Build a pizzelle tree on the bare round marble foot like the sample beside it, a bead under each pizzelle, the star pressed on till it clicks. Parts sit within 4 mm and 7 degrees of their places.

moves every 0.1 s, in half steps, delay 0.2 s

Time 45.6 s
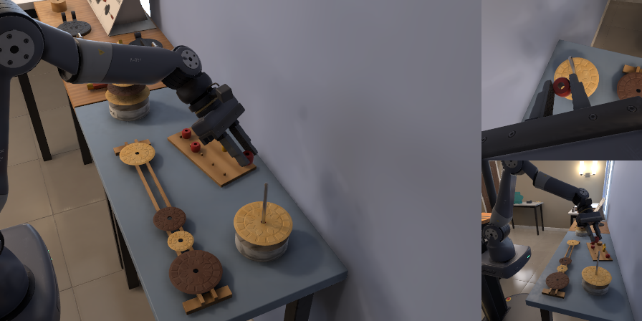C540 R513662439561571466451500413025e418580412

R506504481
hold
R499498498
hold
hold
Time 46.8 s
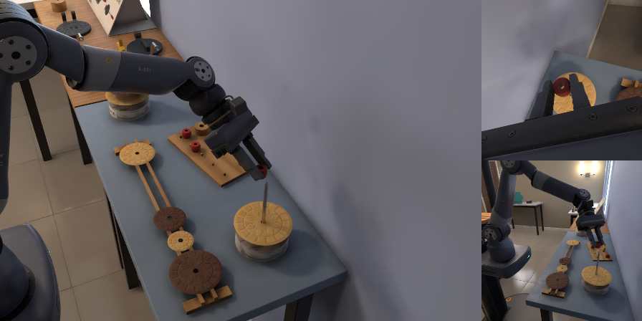C540 R520663431561571465450500413025e422582411

R499518498
R499522498
R499532498
R498542496
R499552498
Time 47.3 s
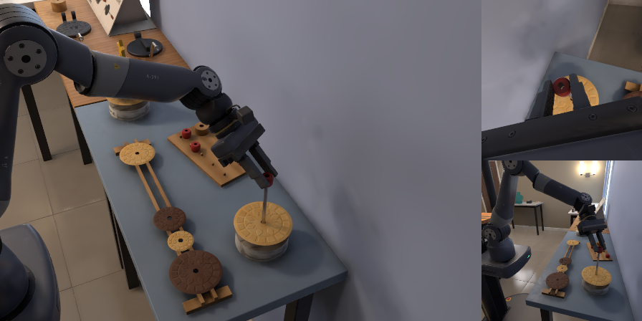C540 R522668430561571465450500413025e425583412

R499558498
R499566498
R499568498
R499564498
R499556498
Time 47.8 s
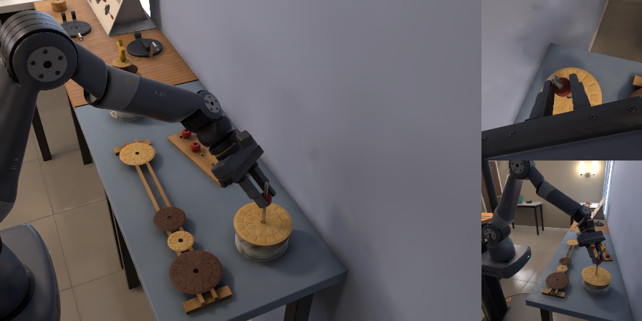C540 R522684430561571465450500413025e432589416

R499538498
R499520498
R499508498
R499502498
hold
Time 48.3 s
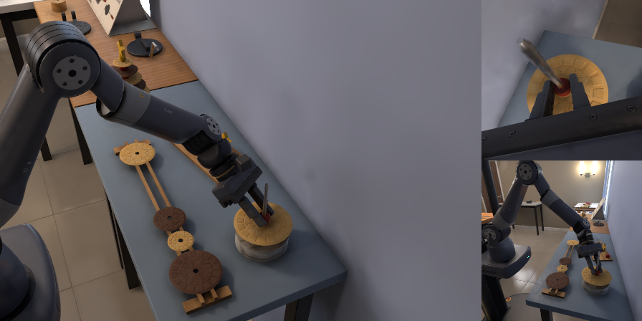C540 R522695430561571465450500413025e436593419

hold
R499500498500500500511
hold
hold
hold
hold
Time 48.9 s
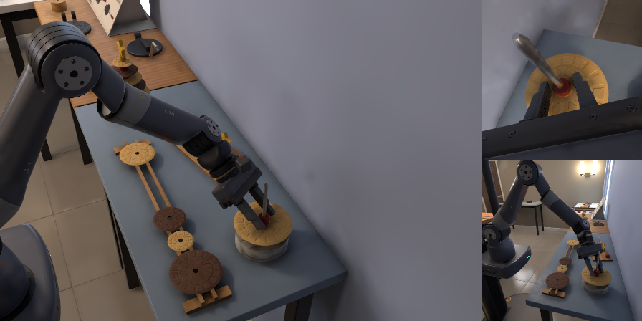C540 R522696430561571465450500413037e436593419

R499496498
R494490501
R486480507
R467468515498500501500
R446456522496498502500
R438462512490490503480
R444484496481482503500
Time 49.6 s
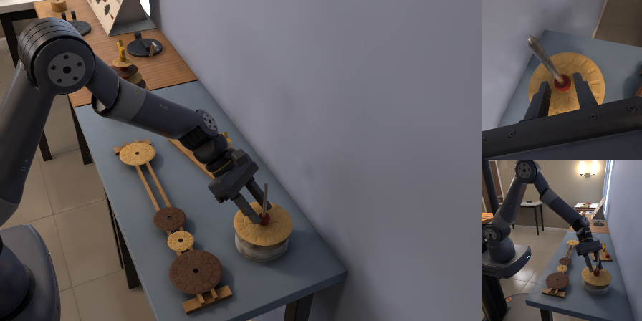C540 R517691432561570464450499413037e430588419

R455502483475478504500
R459506478473476505500
R457508478471476506500
R456510476471476506500
R457510475471476506500
